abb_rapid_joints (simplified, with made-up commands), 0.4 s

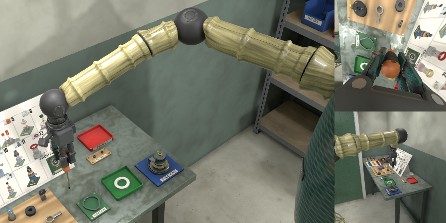R joints 95 22 63 69 104 70 -11, 916 -109 165, -1 -1 -100, 80 -59 -1, 31. Torso joints 809. Camera 410 780 1201, 14 -75 -64, -98 -22 4
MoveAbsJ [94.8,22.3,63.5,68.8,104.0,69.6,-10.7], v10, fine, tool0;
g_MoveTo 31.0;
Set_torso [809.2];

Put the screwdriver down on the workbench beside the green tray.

MoveAbsJ [95.2,26.7,62.1,74.5,102.3,67.6,-9.6], v150, fine, tool0;
g_MoveTo 29.5;
